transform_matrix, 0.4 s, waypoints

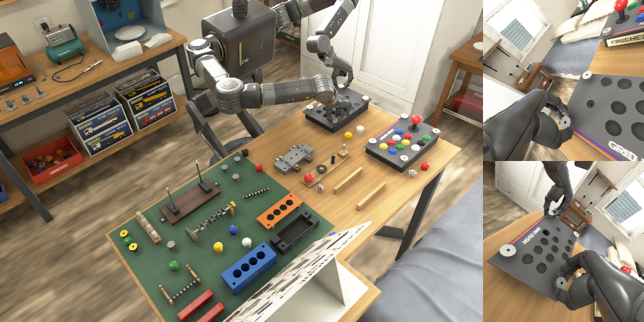R 541 23 866, 0 -1 -100, 2 100 -1, 17, tips 14 31 124, 24 63 125, 6 64 126, -10 40 59, -21 39 54. L 415 217 866, -1 0 -100, -59 -81 0, 17, tips 16 -30 124, 25 -62 125, 6 -62 125, -10 -40 60, -21 -40 54. Base. Camera 1192 -867 1735, -59 40 -70, 64 77 -10
right matrix: -1.000 0.016 -0.003 0.541 0.016 1.000 -0.012 0.023 0.003 -0.012 -1.000 0.866; gripper: 0.017; thumb: 0.014 0.031 0.124; index: 0.024 0.063 0.125; middle: 0.006 0.064 0.126; ring: -0.010 0.040 0.059; little: -0.021 0.039 0.054
left matrix: 0.809 -0.588 -0.006 0.415 -0.588 -0.809 0.001 0.217 -0.006 0.003 -1.000 0.866; gripper: 0.017; thumb: 0.016 -0.030 0.124; index: 0.025 -0.062 0.125; middle: 0.006 -0.062 0.125; ring: -0.010 -0.040 0.060; little: -0.021 -0.040 0.054
base: 0.000 0.000 0.000

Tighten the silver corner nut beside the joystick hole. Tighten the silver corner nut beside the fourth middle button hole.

right matrix: -0.795 0.606 -0.009 0.542 0.606 0.795 -0.006 0.023 0.003 -0.010 -1.000 0.867; gripper: 0.002; thumb: 0.016 0.047 0.119; index: 0.023 0.054 0.122; middle: 0.005 0.056 0.123; ring: -0.010 0.041 0.057; little: -0.021 0.040 0.052
left matrix: 0.310 -0.951 0.000 0.416 -0.951 -0.310 0.001 0.217 -0.001 0.000 -1.000 0.866; gripper: 0.002; thumb: 0.017 -0.047 0.119; index: 0.023 -0.053 0.122; middle: 0.006 -0.054 0.122; ring: -0.011 -0.041 0.057; little: -0.021 -0.041 0.051
base: 0.000 0.000 -0.001
